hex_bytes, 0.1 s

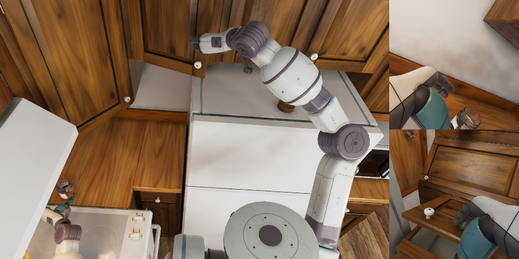R 102 500 925, 8 41 91, -99 12 4, 90, tips 22 2 153, 29 113 155, 6 114 154. L -592 1226 622, -7 45 89, 100 0 8, 103, tips 21 4 153, 30 -120 155, 6 -119 154. Camera 1387, 5 73 68, 100 -7 0

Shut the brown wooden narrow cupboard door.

7C37DB87B82D83181A3E0800800800800800800800800800800800800800800800234800800800800800800800800800
